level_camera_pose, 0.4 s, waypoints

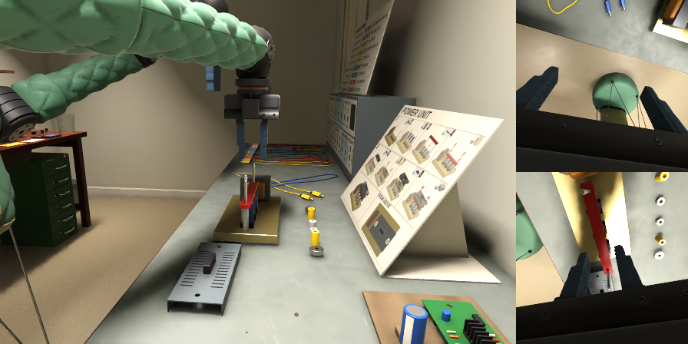R -11 136 716, 0 100 0, 100 0 -9, 34. L -128 2 1031, 0 100 0, -4 0 -100, 110. Camera 1107, 0 24 97, 100 -1 0
R497534429500600500600500491034 L468500508500600500496500400110

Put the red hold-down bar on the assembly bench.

R496554429500600500600500491034 L468501508500600500496500400110
